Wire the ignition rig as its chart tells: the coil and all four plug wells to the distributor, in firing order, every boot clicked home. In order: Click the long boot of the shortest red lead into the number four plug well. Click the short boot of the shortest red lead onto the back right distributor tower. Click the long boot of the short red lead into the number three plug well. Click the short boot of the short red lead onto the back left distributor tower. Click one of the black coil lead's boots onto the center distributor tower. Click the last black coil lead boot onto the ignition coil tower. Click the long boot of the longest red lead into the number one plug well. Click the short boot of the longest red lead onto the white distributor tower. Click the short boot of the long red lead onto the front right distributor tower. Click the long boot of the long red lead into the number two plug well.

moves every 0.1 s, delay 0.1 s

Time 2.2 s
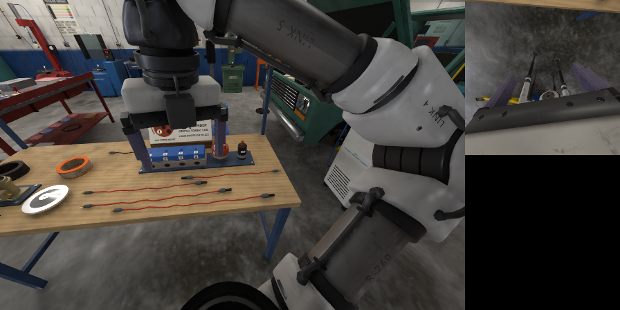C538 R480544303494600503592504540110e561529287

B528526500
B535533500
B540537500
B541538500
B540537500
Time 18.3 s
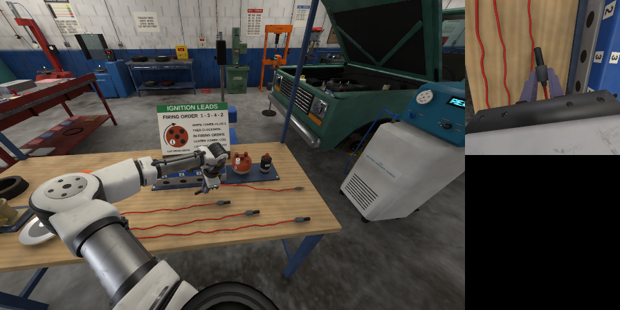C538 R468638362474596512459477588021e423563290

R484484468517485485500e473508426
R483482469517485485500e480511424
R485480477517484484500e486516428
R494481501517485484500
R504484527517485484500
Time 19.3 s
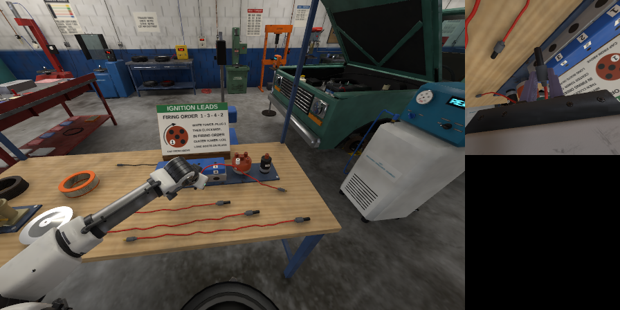C538 R465622365502577563409476533021e410582255

R514493546518485485500e511542528
R515492550518485486500e515541534
R516493553516486487500e520539540
R516497555511491491500e522526544
R514501552506496496500e521511543
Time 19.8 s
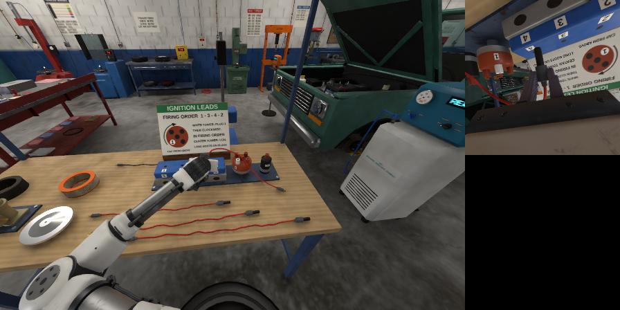C538 R472618390500555584400496502021e416603272

R510504543e517503535
R506507532501499500500e513502525
R503505518
hold
R500500501
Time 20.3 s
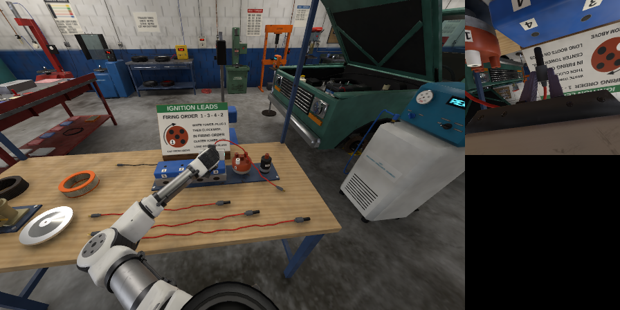C538 R477620410498550586400500498021e424606287

hold
hold
hold
hold
hold
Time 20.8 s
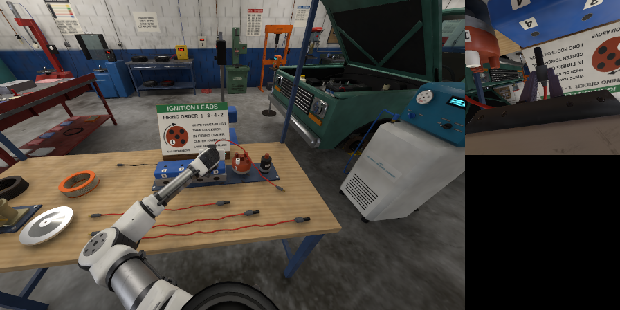C538 R477620410498550586400500498021e424606288

hold
hold
hold
R499507500
R499514500
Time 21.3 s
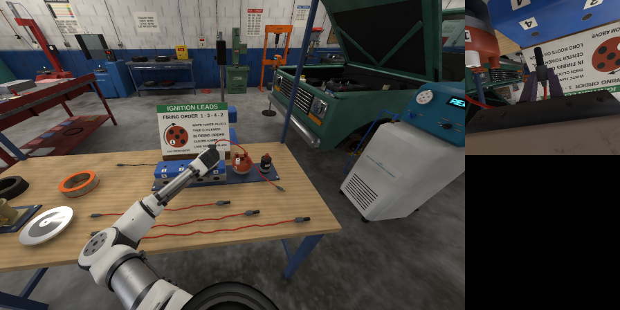C538 R477620410498550586400500498021e424606288

R499515500
R500511500
R500509500
R500510500
R500513500
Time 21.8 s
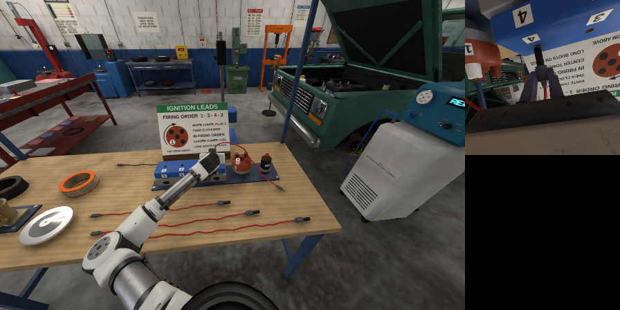C538 R476626410498550586400500498021e425610287

R500516500e501507497
R500520501
R500520501
R500521502
R500524504
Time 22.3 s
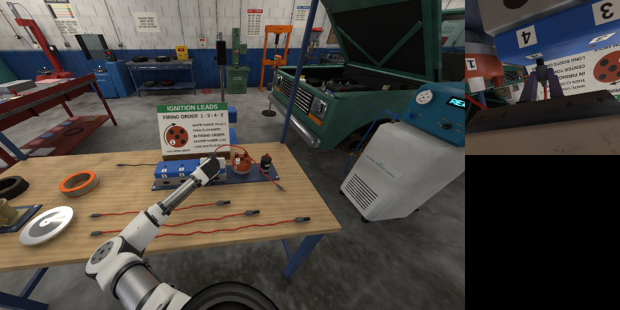C538 R476632410498549587400500498021e426614286

R501518504
hold
hold
hold
hold
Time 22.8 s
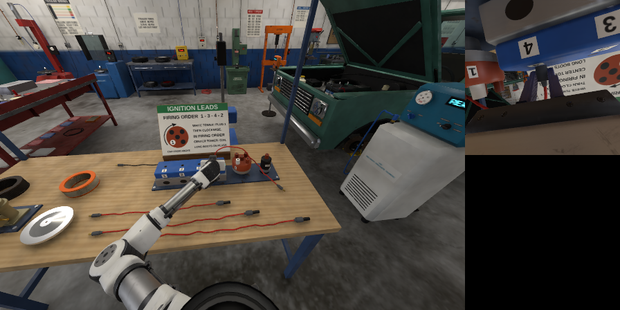C538 R476635411498549587400500498021e427617285

R501512504
R501508502
R501503501
R501500501
R501497501e498492503
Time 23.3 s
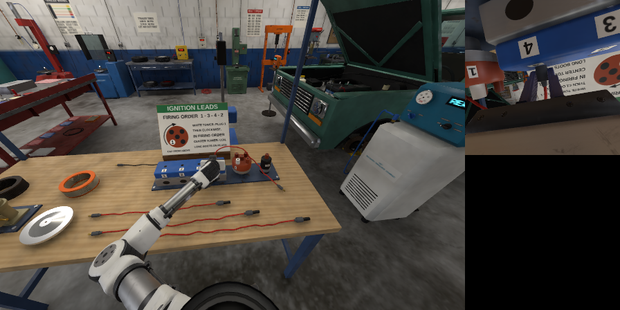C538 R476635410498549587400500498021e426616285

hold
hold
hold
hold
R500499500
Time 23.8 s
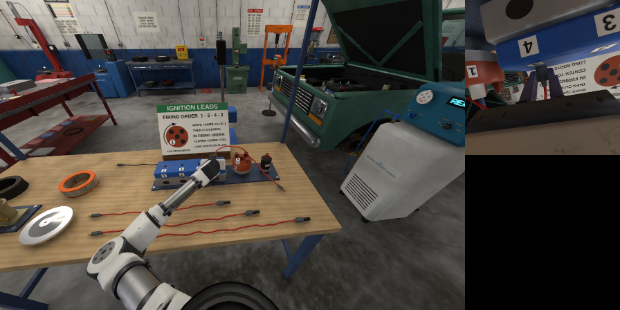C538 R476635410498551586400500498021e426614285

R500500500501501500515
hold
hold
hold
hold
hold
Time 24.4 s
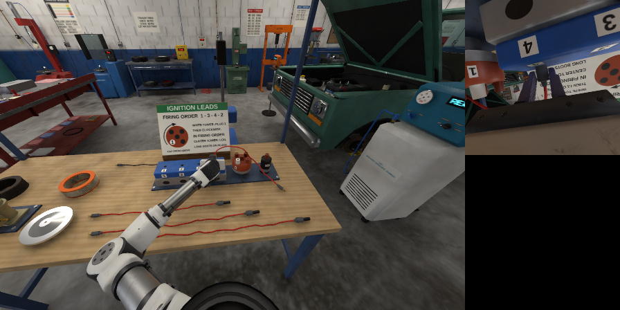C538 R476635410499550586400500499032e426615285

R500501500
hold
hold
hold
R501491486499499500500
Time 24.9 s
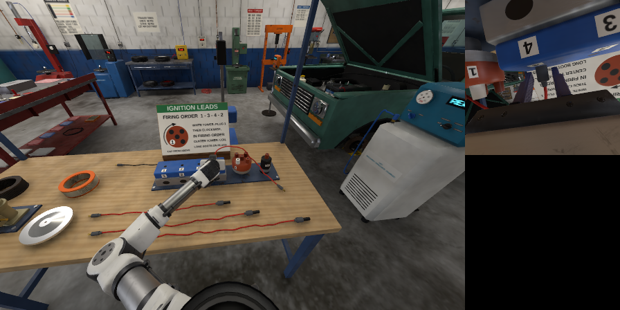C538 R476635410499550587400500499036e426615285

R502481471498498499500
R507471461493496496500e489484491
R514468459486493493497e492472505
R527470465480490491500e502467527
R541475474477489490500e516468546
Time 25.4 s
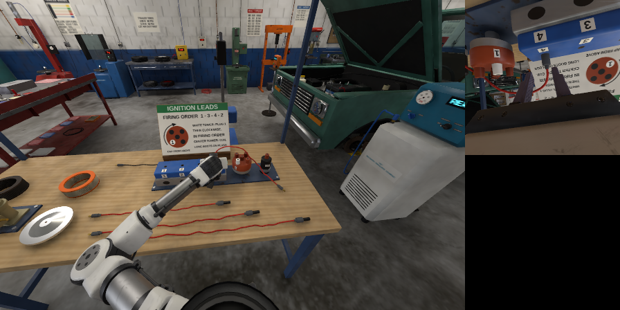C538 R480624394496561579401506491036e422609282

R552483484476488489500e531473559
R558489492476488489500e540476561
R561496497476488489500e550482560
R562500500476488490500e553486553
R562507501476488490497e555487546
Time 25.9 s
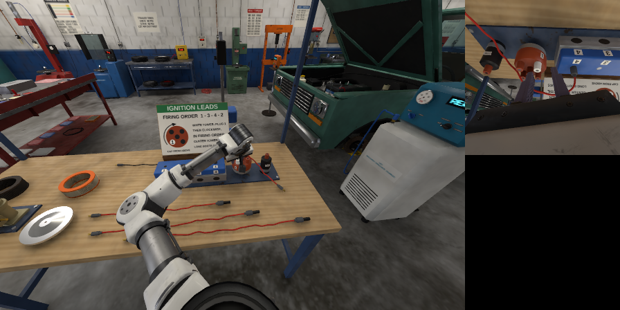C538 R508617389498589546407516465033e437596309

R562511502477488489500e552483538
R561515503477488489500e552490531
R559518503477488489500e555502526
R557525502477488489500e556511521
R554531501477488489500e552516514
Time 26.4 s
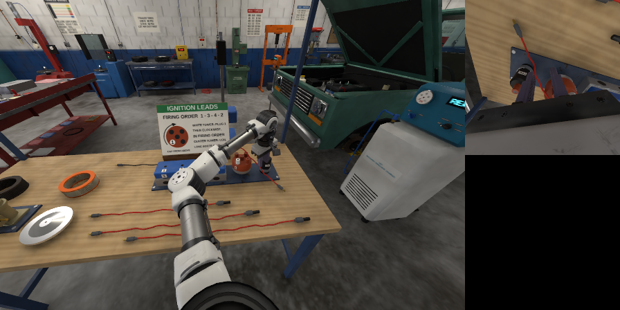C538 R542626390512599502422511438030e471593330

R546536500479489490500e546518509
R538539499482490491500e536520503
R526538498487492493500e524519500
R516533497492495495500
R506520497496498497500
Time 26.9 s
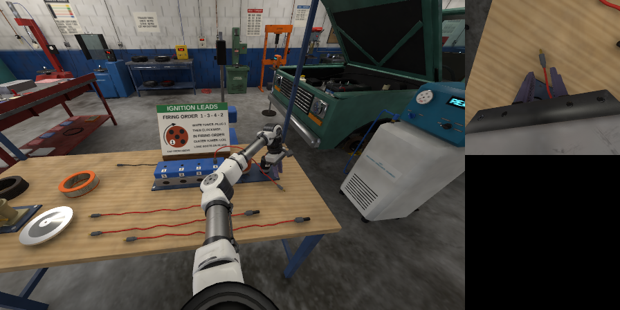C538 R559643389526594478434501425030e487600333

R502507499
hold
hold
hold
R502513498
R505526495501500501500
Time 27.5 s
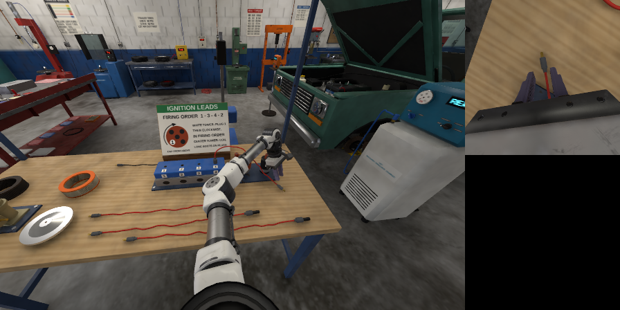C538 R560646389528593476434501425030e489603332

R507531493
R507527494
R505521495
R504517497
R502509498
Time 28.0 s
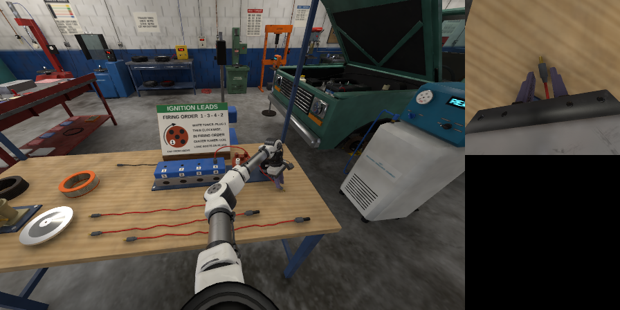C538 R563659386527593477434500425030e490610330

hold
hold
R500500501500500500471
hold
R500500500
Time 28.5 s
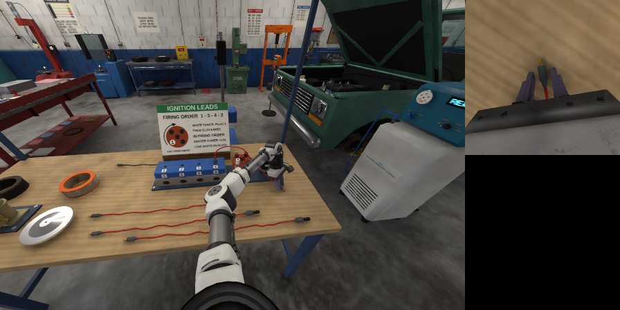C538 R563661386527593477434501425030e490612330

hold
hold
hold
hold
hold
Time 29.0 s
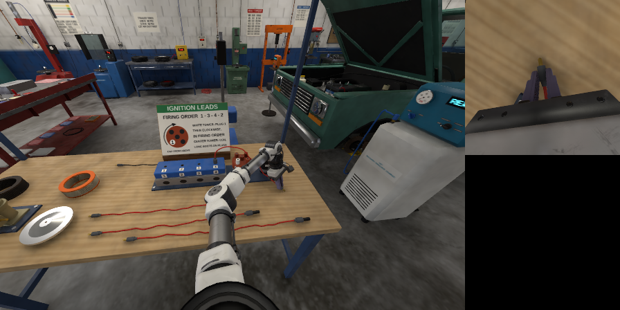C538 R563661386527593477434501425014e490612330

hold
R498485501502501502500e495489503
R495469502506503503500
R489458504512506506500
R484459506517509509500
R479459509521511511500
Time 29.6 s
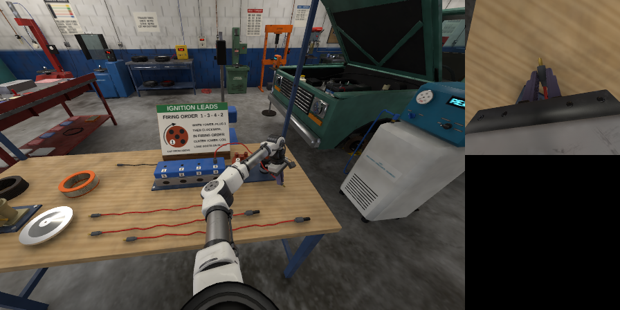C538 R561651387522596484431504428015e486606331

R475460511523511512500e473472500
R471462512523511512500e472471499
R469464514523512512500e471475496
R467466516522512512500e471477494
R466468518523512512500e470479492
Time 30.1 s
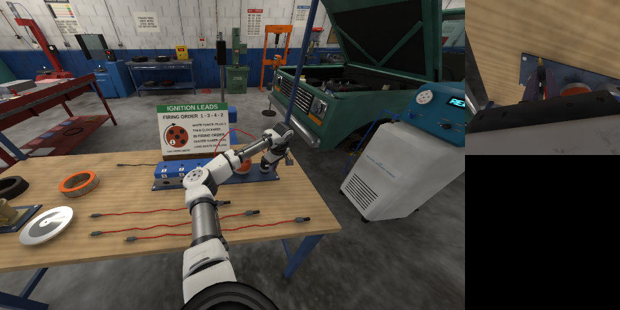C538 R548631392502598521416513447014e473593331

R464471520523511512500e468481489
R463474523523511511500e466484486
R464479528523511511500e468487485
R465485531523512512500
R470492533521511511500
